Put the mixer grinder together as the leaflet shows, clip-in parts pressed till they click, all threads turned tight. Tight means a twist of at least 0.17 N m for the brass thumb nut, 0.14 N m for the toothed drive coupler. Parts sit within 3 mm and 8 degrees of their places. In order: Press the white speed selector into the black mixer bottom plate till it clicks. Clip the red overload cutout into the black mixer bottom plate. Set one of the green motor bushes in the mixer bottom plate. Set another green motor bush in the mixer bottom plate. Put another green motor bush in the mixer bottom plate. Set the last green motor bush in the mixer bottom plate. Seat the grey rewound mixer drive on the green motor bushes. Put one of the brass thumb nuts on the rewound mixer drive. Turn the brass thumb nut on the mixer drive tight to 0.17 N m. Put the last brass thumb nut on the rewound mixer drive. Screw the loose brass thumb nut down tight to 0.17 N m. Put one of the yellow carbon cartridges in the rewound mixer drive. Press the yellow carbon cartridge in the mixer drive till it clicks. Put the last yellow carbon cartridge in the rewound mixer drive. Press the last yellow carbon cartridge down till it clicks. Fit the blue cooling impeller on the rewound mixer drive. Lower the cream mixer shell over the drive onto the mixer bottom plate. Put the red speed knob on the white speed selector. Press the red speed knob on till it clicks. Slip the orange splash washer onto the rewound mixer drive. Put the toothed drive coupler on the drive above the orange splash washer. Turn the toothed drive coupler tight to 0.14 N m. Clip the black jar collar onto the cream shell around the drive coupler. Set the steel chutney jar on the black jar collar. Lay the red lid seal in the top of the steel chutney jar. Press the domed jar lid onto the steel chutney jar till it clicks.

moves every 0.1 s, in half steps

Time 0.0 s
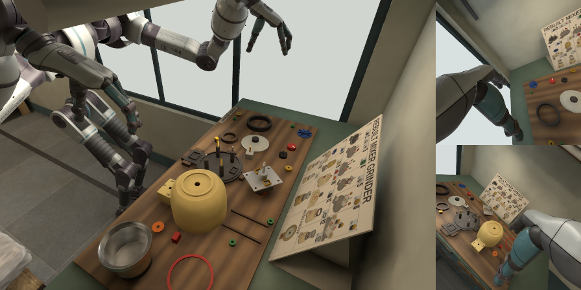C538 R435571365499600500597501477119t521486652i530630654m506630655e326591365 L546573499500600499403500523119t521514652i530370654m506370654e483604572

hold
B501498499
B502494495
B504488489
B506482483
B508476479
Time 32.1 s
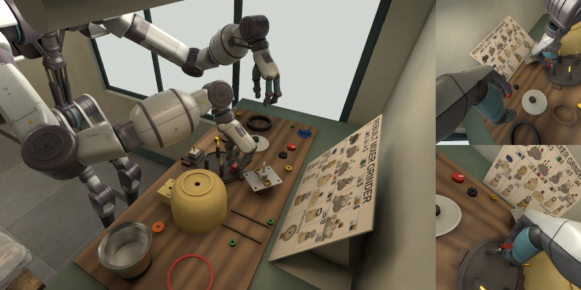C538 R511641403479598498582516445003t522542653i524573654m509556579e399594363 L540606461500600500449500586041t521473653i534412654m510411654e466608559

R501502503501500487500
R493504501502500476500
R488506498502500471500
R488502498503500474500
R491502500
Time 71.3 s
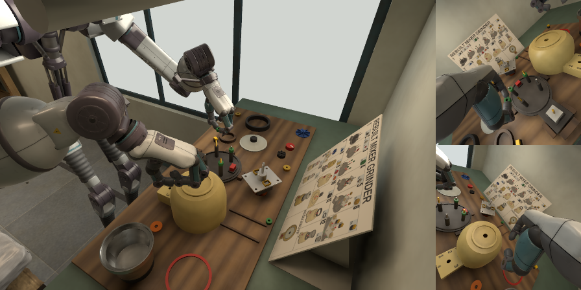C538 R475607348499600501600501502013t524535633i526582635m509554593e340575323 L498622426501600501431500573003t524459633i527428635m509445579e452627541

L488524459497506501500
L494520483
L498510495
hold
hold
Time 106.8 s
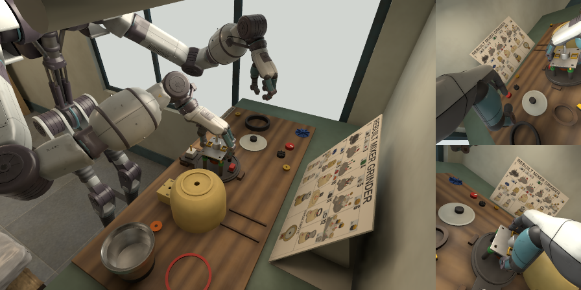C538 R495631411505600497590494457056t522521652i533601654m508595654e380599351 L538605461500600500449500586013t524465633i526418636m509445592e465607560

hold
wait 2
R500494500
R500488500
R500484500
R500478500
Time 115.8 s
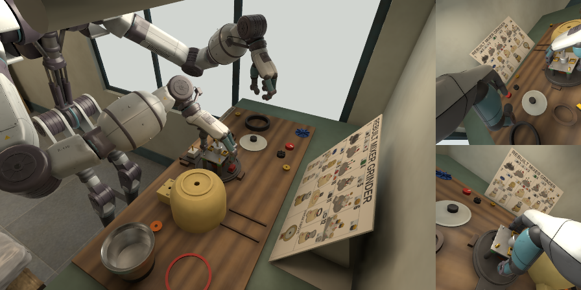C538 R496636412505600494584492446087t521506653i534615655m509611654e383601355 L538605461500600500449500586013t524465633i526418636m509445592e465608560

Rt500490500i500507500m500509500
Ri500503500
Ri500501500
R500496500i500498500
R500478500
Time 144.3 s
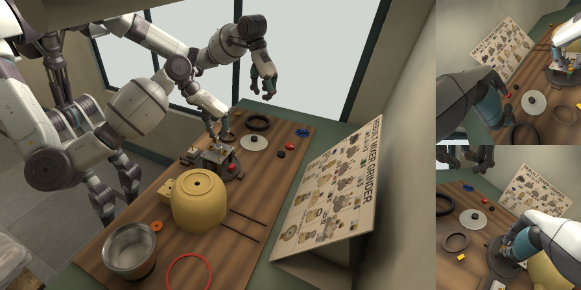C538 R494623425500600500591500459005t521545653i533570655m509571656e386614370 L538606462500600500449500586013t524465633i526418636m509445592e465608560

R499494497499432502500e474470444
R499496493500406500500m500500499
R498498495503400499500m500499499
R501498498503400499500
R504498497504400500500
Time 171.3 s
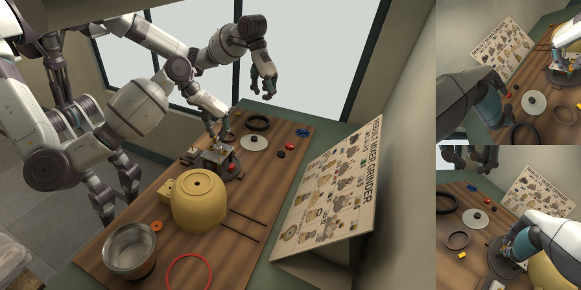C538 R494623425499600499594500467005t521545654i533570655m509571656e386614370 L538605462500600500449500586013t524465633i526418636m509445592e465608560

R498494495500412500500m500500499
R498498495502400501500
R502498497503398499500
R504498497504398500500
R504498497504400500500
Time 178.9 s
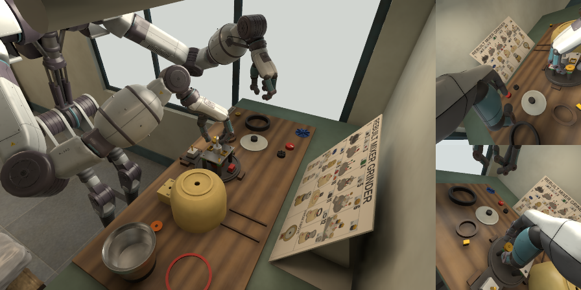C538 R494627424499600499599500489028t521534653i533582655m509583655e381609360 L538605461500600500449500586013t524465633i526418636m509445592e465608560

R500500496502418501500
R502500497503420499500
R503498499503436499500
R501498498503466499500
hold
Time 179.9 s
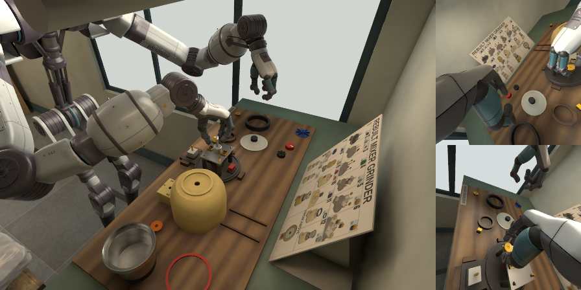C538 R494627424499600500589501545028t521534653i533582655m509582654e379602352 L538605461500600500449500586013t524465633i526418636m509445592e465608560

R501498498t500504501i500494500m500495500
hold
R501498498500502500500t500504500i500494500m500495500
R500500500500504500500t500506500i500494500m500495500
R500500500500510500500t500506500i500499500m501500500
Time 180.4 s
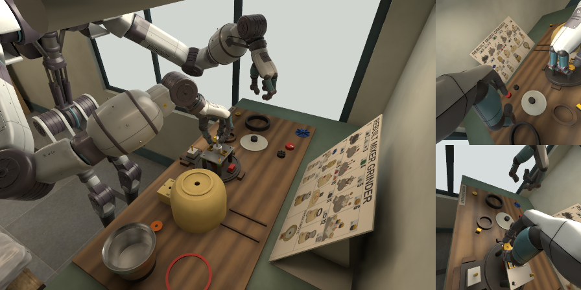C538 R494627423499600500590500543017t521538654i534575656m509576655e379602352 L538605461500600500449500586013t524465633i526418636m509445592e465608560

R498500499500524500500t501512497i499494498m500495498
R497500501500540500500t503523492i498489495m499490495
R499502502498552499500t503523491i498487495m499489494
R502500501498558499500t504523492i497485495m499486494
R502500501498560499500e513520530
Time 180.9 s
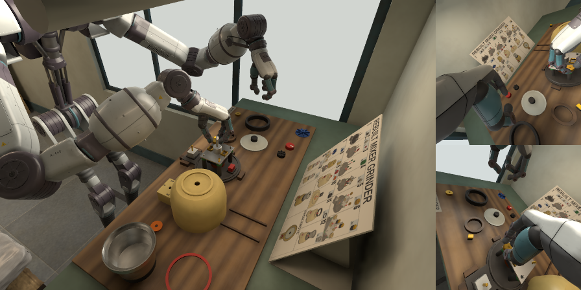C538 R494627424500600500600500506013t518541653i534573654m508576654e379607356 L538605461500600500449500586013t524465633i526418636m509445592e465608560

R500500500498560499500t506526491i497486496m499484494
R500502500498560499500t508529489i497485494m499482492
R498506499499558502500t508530489
R497512501499538502500t505522491m500486493
Rt506523490m500485493
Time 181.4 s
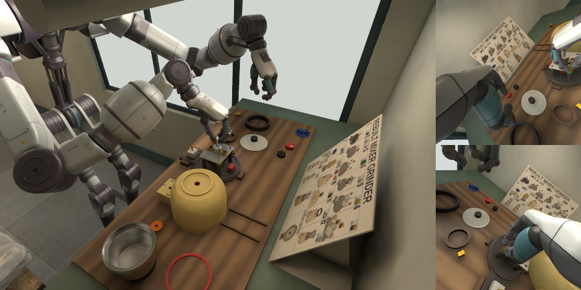C538 R494625424501600500593500464001t518550651i533567653m509574654e384611365 L538606462500600500449500586013t524465633i526418636m509445592e465607560

hold
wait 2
Rt506519492i498492497m499486494
Rt504506498i499501500m499495497
Rt503490502i501511502m500504500
Rt503484503i502515502m500507500
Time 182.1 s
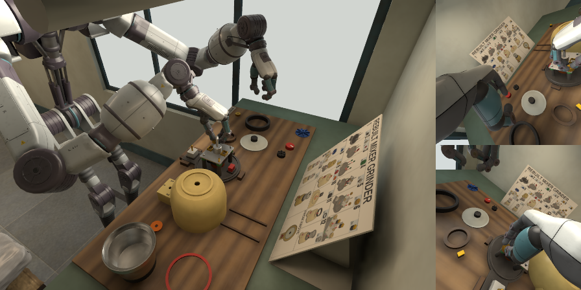C538 R494626424501600500593499463004t519550650i534572653m509576654e384611366 L538605461500600500449500586013t524465633i526418636m509445592e465607560

Rt503481503i501515502m500507500
R499510502t503479504i499509501
Rt502479504i498502500m500501500
Rt502479504i499499500
R500502500500482500500t500497501
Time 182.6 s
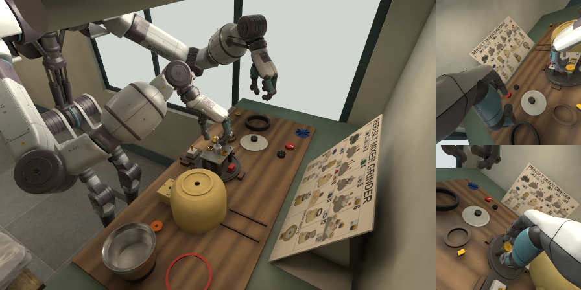C538 R494627424500600500593500464036t522526654i533582655m509582654e384612366 L538605461500600500449500586013t524465633i526418636m509445592e465608560

R500498500500454500500t499506500e481478460
R499500497500430500500t499508499
R499500497502420501500
R502498497502418501500
R502498497503418499500
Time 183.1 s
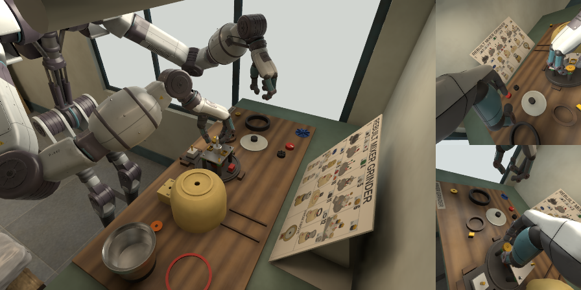C538 R494627423499600498597501524028t522534653i534582655m509582654e379605355 L538605461500600500449500586013t524465633i526418636m509445592e465608560

R501500498503434499500
hold
R502500501504490500500
hold
R500500500
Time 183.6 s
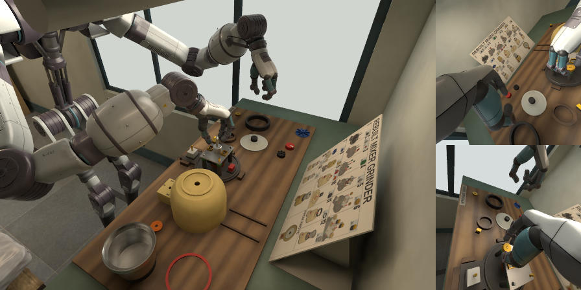C538 R494627423500600500590500544028t522534653i534582655m509582654e379601352 L538605461500600500449500586013t524465633i526418636m509445592e465608560

hold
hold
hold
R498502499499500502500
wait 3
R498502499500498500500t500503500i500496500m500497500
Rt500504500i500494500m500496500
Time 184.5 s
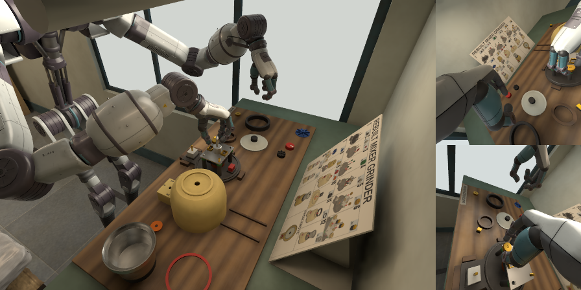C538 R494627423499600500589501545025t522535653i534580655m509580654e379601352 L538605461500600500449500586013t524465633i526418636m509445592e465608560

Rt500504500i500494500m500495500
R499502502500502500500t500504500i500494500m500495500
R497502501500504500500t500504500i500499499m500500501
R497502501500510500500t500504500m500501500
R498500499500524500500t501510497i499492498m500494498
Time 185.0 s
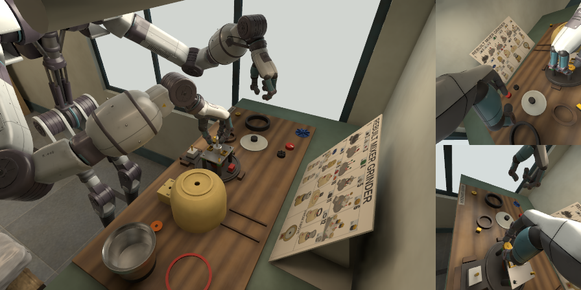C538 R493627423499600500591501541018t521540653i534577655m509579655e378602352 L538605461500600500449500586013t524465633i526418636m509445592e465608560

R500500500498540499500t502521493i498485496m499487495
R499500502498552499500t504530488i497481494m499482492
R499500502498558499500
R499500502500560500500t506530488i496482493e513520530
R500500500498560499500t508530489i496483494m498483493
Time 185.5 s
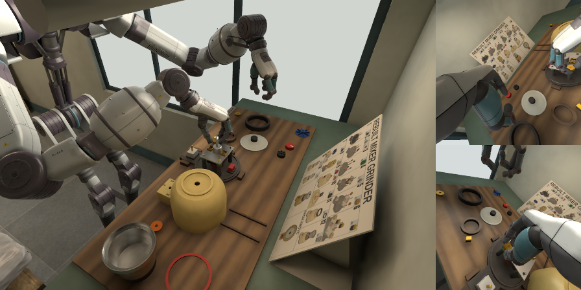C538 R493627424500600501600500496012t517542652i535573654m510577655e379607357 L538605461500600500449500586013t524465633i526418636m509445592e465608560

R500500500498560499500t510529488m498482492
R498502499497558501500
R499500497497538501500
R497500496497516501500
Rt511529489m499480491
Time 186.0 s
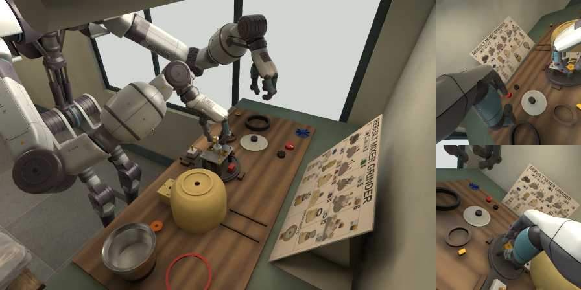C538 R494627424500600500593500464012t517543652i535572654m508578655e383611365 L538605462500600500449500586013t524465633i526418636m509445592e465607560

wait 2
Rt506515496i498492497m501490496
Rt499500500i500499500m501500500
Rt500499500i500501500m500501500
hold
Rt501499500i499500500m500500499
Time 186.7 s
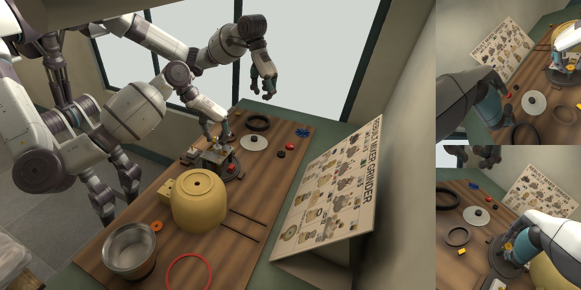C538 R493627424500600499593500464016t517541652i536575655m508580655e384611365 L538605461500600500449500586013t524465633i526418636m509445592e465607560

Ri499500500
Rt500495500i499504499m500504500
Rt502493500i499507498m500505500
Rt503494501i498507499m501503500
R500500500t503497501i498505500m501500500
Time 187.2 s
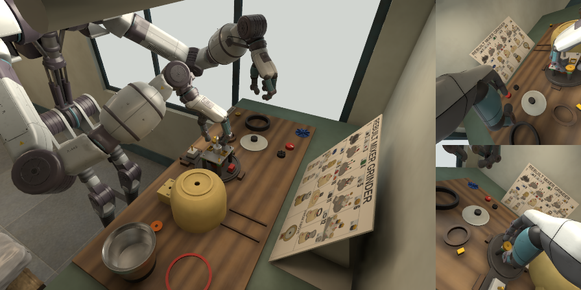C538 R493627423500600499593500464029t520534653i534583654m509584655e383611365 L538605461500600500449500586013t524465633i526418636m509445592e465607560

R502500501500484500500i499501501m501498500
R502500501502454501500i500499500
R501498498502430501500t501501500i500498500e473468446
R500498496502420501500
R499500497503418499500
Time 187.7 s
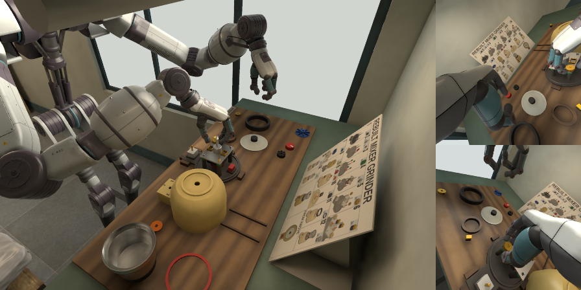C538 R493627423499600499599501510027t521534653i534582654m509582655e380606357 L538605461500600500449500586013t524465633i526418636m509445592e465608560

R501500498503418499500
R503498499503436499500
R503496499503466499500
hold
R500500500502498501500
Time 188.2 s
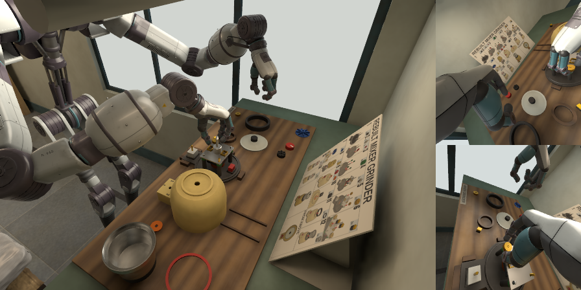C538 R494627423500600499589500545027t521534653i534582654m509582655e378601351 L538605461500600500449500586013t524465633i526418636m509445592e465608560

hold
hold
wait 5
Rt500503500i500497500m500496500
Rt500504500i500495500m500494500
Rt500504500m500494500
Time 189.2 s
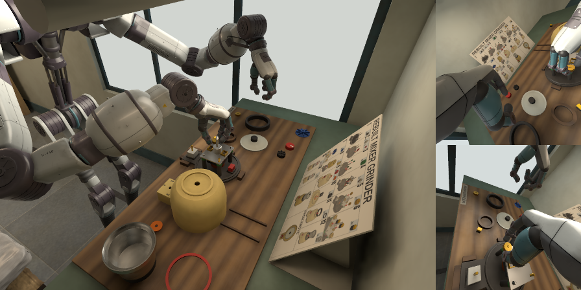C538 R494627423499600500589501545022t521537653i534579655m509579655e378601351 L538605461500600500449500586013t524465633i526418636m509445592e465608560

Rt500504500i500495500m500494499
Rt500504500i500495500m500499499
Rt501505499i500498499m500496498
Rt502517495i499493497m499490496
Rt502522492i498490496m499487495
R500500500500512500500
R502500501500534500500t502521493i498490497m499487495
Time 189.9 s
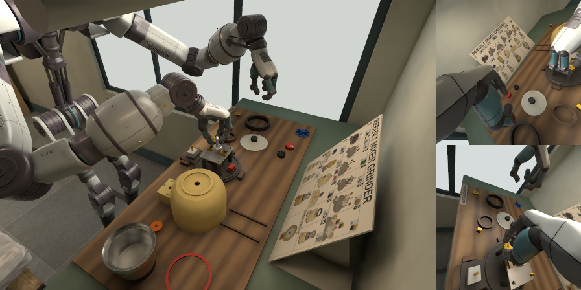C538 R494627423499600500590501543014t522541653i534575654m509576655e378601351 L538605461500600500449500586013t524465633i526418636m509445592e465608560

R502500501500554500500
R502500501498560499500
R502500501498560499500t505524492i498489497m499485494e510522526
R500500500498560499500t507527490i497488496m499484493
R501500503498562499500t508530488i497486495m499484492
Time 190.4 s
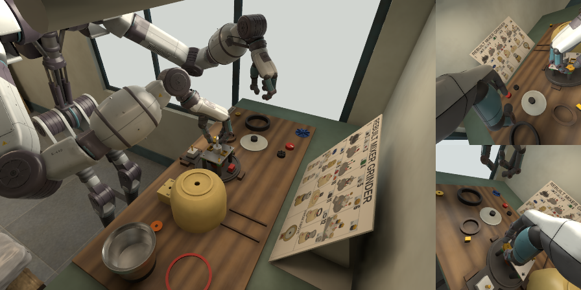C538 R494627423500600500600500501013t517541652i534574654m508574655e380607357 L538605461500600500449500586013t524465633i526418636m509445592e465607560

R500500504498562499500t510530489m500485493
R501500503498548499500
R499500502497526501500t514529489
R499502502
hold
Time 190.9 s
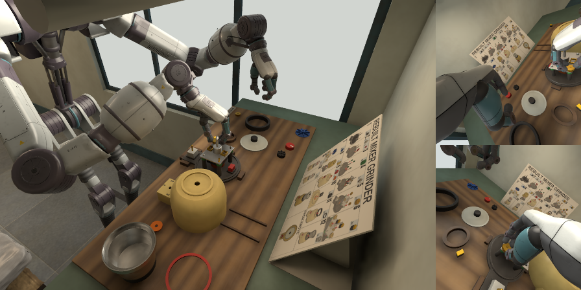C538 R494626423500600500593499463005t515548650i534573654m510573654e384610364 L538605461500600500449500586013t524465633i526418636m509445592e465607560

Rt509524491i497486495m498485493
hold
Rt506520492i498490497
Rt505509497i499497499m500496497
Rt504493501i500507501m500507500
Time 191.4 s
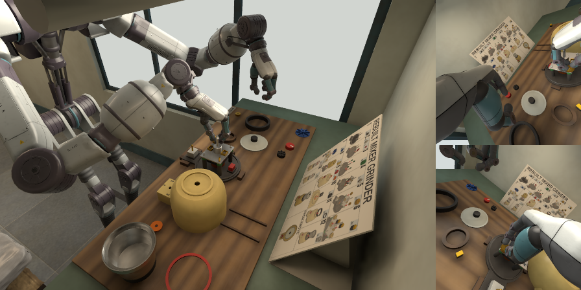C538 R494626423501600499593499463000t518550650i533570653m509570653e384610365 L538605461500600500449500586013t524465633i526418636m509445592e465608560

Rt504485503i501512502m500512501
Rt504482504i500513502m500513502
Rt504480504i500511501m500507501
Rt504478504i500503500
Rt505477504i500499500
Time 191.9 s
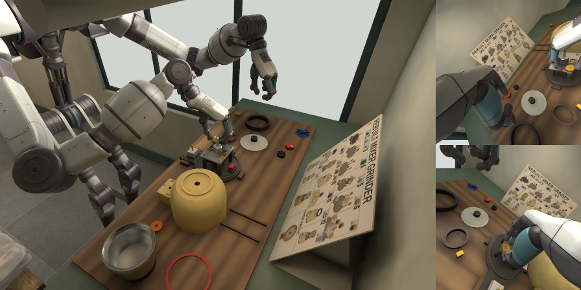C538 R494627424500600499593500463030t522532653i533584654m509582654e385610365 L538606461500600500449500586013t524465633i526418636m509445592e465608560

R496510503502488501500
R500498500500460500500t499502500e481478464
R501498498500434500500t498508499
R500500496502420501500t498509499
R500500496503418502500
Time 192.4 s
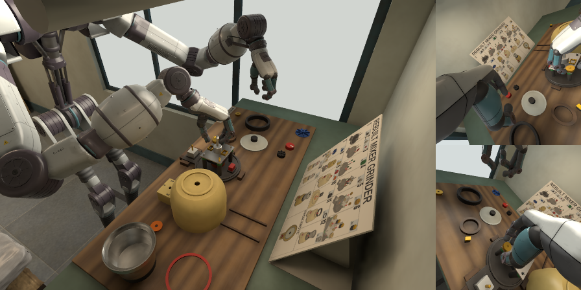C538 R494627423499600499600501507029t522533653i533582655m509582654e380606357 L538605461500600500449500586013t524465633i526418636m509445592e465607560

R501500498503418499500
R503498499503430499500
R503498499503458499500
hold
hold
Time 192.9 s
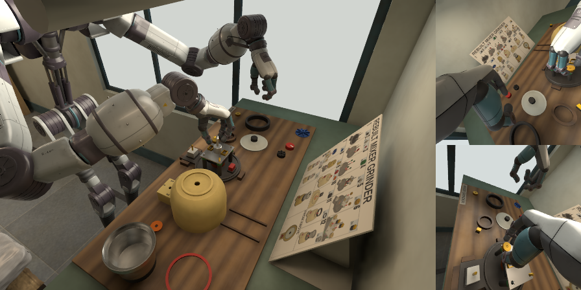C538 R494627423500600499589500545028t522534653i533582655m509582654e379600351 L538605461500600500449500586013t524465633i526418636m509445592e465607560

hold
R501502503502498501500i500499500m500499500
R503502504500496500500t500503500i500496500m500496500
R501502503500498500500t500504500i500495500
Ri500495500m500495500
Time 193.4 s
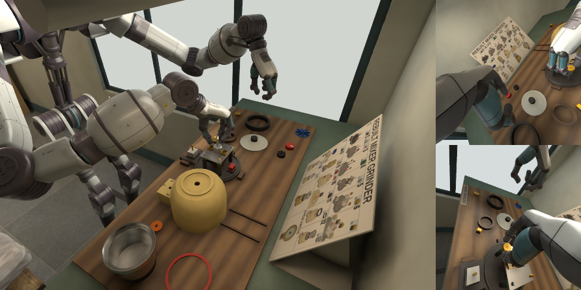C538 R494627424500600500589500546023t522536653i533579655m509579654e379600351 L538605461500600500449500586013t524465633i526418636m509445592e465607560

R500500500500504500500t499504500i500495500m500495500
R500500500500508500500t500499500i500499500m500495500
R499500502500524500500m500495500
R499502502500538500500t500502500i500498500m501500500
R499502502500550500500t501514497i499492498m500495498e503518515
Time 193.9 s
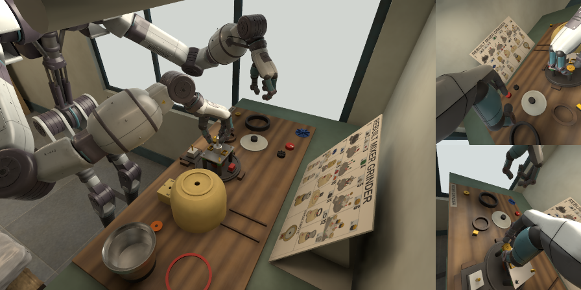C538 R494627424500600500596500529018t521537653i534576655m509575655e379602352 L538605461500600500449500586013t524465633i526418636m509445592e465607560

R499502502500556500500t502526492i498487496m499490495
R499500502498558499500t504532488i497484494m498485492
R499500502498558499500m499484492
R501500503498558499500t507530489i497483494
R501500503498554499500t509530489
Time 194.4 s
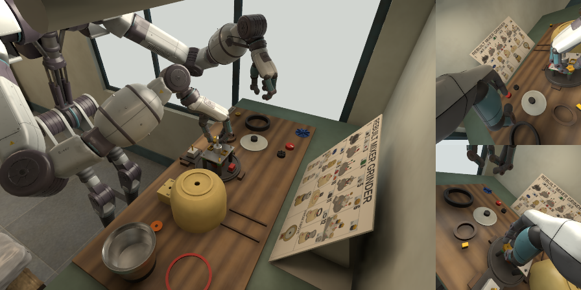C538 R494627424500600500598500480012t515541652i534572654m509574654e381608360 L538605461500600500449500586013t524465633i526418636m509445592e465608560

R500500500497536501500t512530489i497485494m499484493
hold
Rt515531489m498482492
R498500499500502500500
Rt516531489
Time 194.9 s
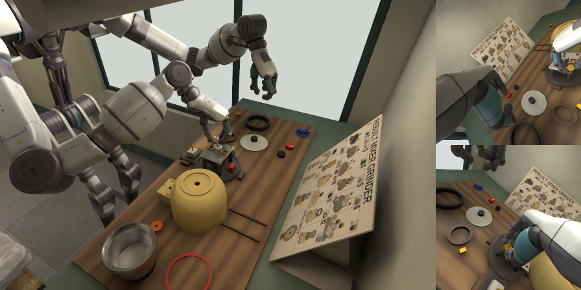C538 R494627424500600500595500469012t514542652i534572654m508575655e384610363 L538605461500600500449500586013t524465633i526418636m509445592e465608560

hold
Rt509515495i498493497m500491496
Rt499500500i500499500m500499500
Rt499499500i500501500m500501500
hold
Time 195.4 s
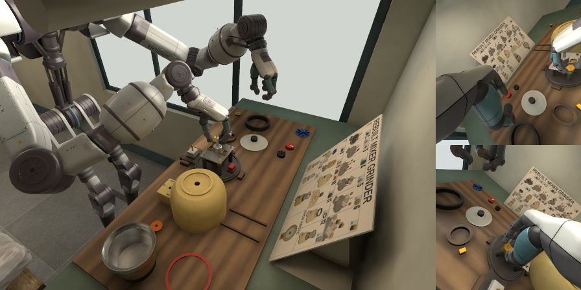C538 R494627424500600500595500469016t513539652i535574655m508577655e384610363 L538605461500600500449500586013t524465633i526418636m509445592e465608560

Rt501500500m500501500
Rt501499500i499500500
Rt502495500i499504500m500505500
Rt505494500i499508499m500506499
Rt506495500i499508499m501504499
Rt505498501i500505500m501501500
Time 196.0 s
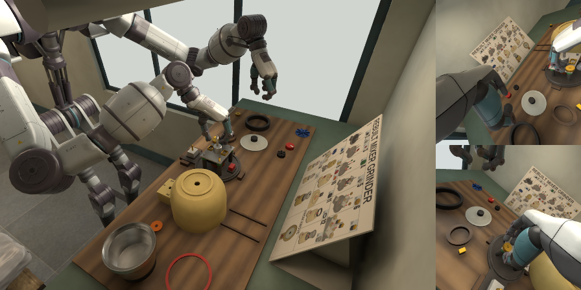C538 R494627424500600500595500469029t518533652i534582654m508583654e384610363 L538605461500600500449500586013t524465633i526418636m509445592e465608560

R500500500500484500500t503500501i500501501e494488483
R500500500500456500500t502501501i500499501
R500500496500432500500
R500500496502424501500
R500500496502422501500
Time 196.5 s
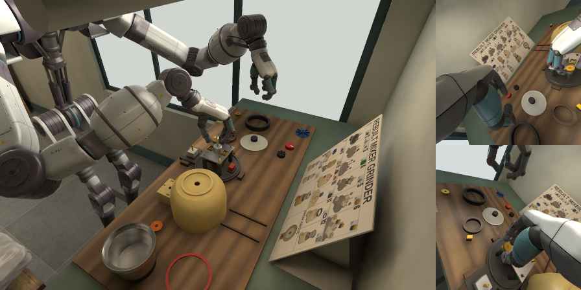C538 R494627424499600499599501513028t521534653i534582655m509582655e380605356 L538605461500600500449500586013t524465633i526418636m509445592e465608560

R501500498503422499500
R503498499503438499500
hold
R501498498502490501500
hold
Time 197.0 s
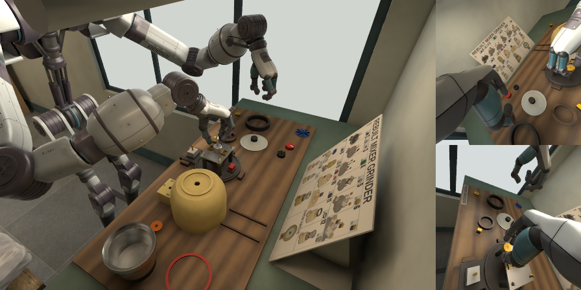C538 R494627424499600499589501547028t521534653i534582655m509582655e379599351 L538605461500600500449500586013t524465633i526418636m509445592e465608560

hold
Rt501503500i500497500m500498500
Rt501506500i500494500m500495500
Ri500494500m500495500
Rt500505500i500494500m500494500
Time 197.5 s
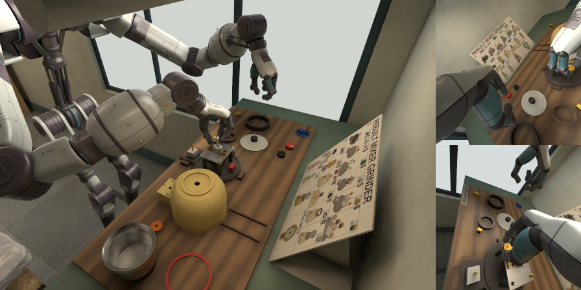C538 R494627424499600500589501546019t521538654i534577655m509577655e379599351 L538605461500600500449500586013t524465633i526418636m509445592e465608560

Rt500500499i500498500m500494500
Rm500494499
Rt501514496i499492497m500495497
Rt502524493i498488496m499492495
R498500499500504500500t503526492i498488496m499491495
R500500500500522500500
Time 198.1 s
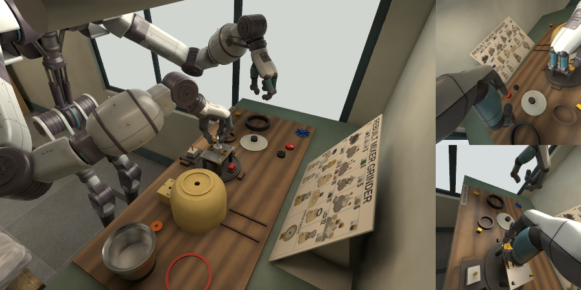C538 R494627424499600500589501545014t521540653i534575655m508574654e379599351 L538605461500600500449500586013t524465633i526418636m509445592e465608560

R500500500500542500500t503525492i498487496m500490496e498512508
R500500500500554500500
R500500500498558499500t504526491i497487495m499488495
R500502500498558499500t506527491m499487494
R500502500498558499500t508529489i496486495m499485493
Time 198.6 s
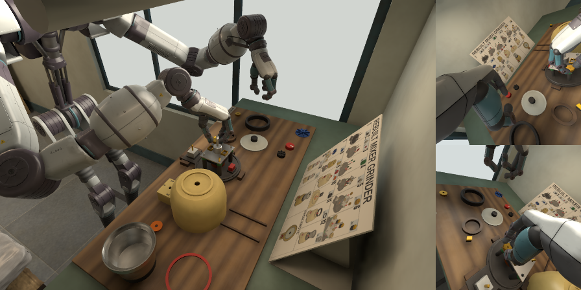C538 R494627424499600500600501504012t517542652i534573654m508576655e380604355 L538605461500600500449500586013t524465633i526418636m509445592e465608560

R500502500498558499500t510531488i496485494m499484492
R501502503498554499500t511530488i496484494m499485493
R500508500497536501500t511526490
R499512502t507522491i498489496m500488494
R497512501499502502500
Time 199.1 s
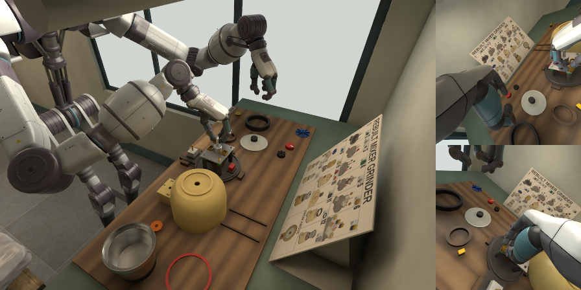C538 R494626424500600500595499469000t516550650i533568653m508573654e384609362 L538605462500600500449500586013t524465633i526418636m509445592e465608560

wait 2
R499512502t508518493i498492497m500489495
Rt506505498i499500499m500497498
Rt505490502i500510501m500505500
Rt505484503i501513502m500508501
Rt505481504i501514502m501509501
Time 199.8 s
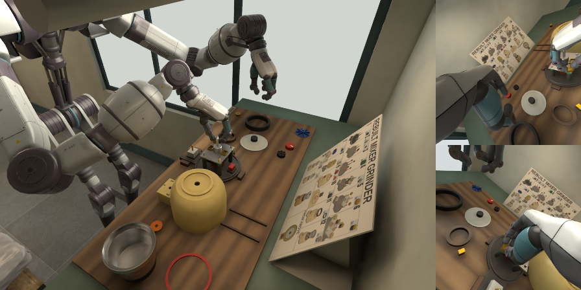C538 R494626424501600500595499469007t518549650i533576654m509577654e384609362 L538605461500600500449500586013t524465633i526418636m509445592e465608560

Rt505479504i500509501m500505501
Rt505478504i500502500
Rt505477504i500499500
R498508503500484500500t502488502i500498500e491492483
R500498500500456500500t498504500
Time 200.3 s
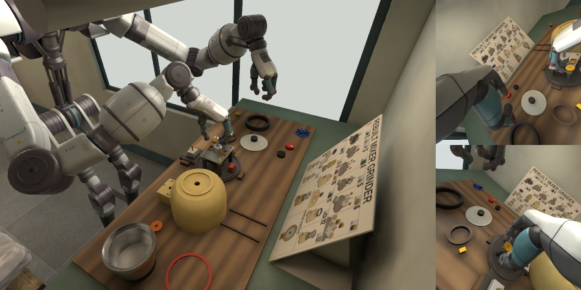C538 R494627424500600500596500472037t524525654i534582654m509582655e384609362 L538605462500600500449500586013t524465633i526418636m509445592e465608560

R500498496500432500500t497509499
R500500496502422501500
R500498496502422501500
R501500498502422501500t500502500
R501502498504438500500
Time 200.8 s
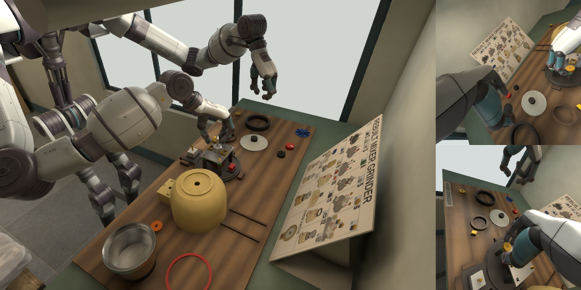C538 R494627424499600498594501533028t521533653i534582654m509582655e379600351 L538605461500600500449500586013t524465633i526418636m509445592e465608560

R503504499504466500500
hold
hold
R498502499500500500500
hold
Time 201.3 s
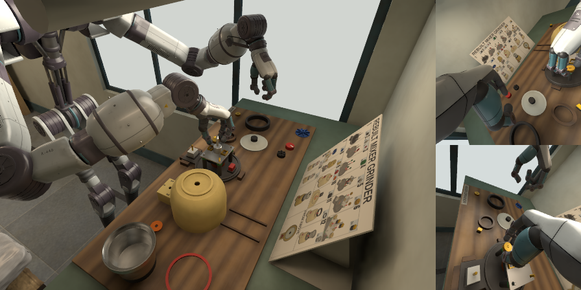C538 R494628424500600500588500547028t521534653i534582654m509582655e379599350 L538605461500600500449500586013t524465633i526418636m509445592e465608560

hold
R500502500500502500500t500501500i500499500m500498500
Rt500505500i500495500m500495500
R498502499500502500500
R498502499500504500500t500504500i500495500m500498500
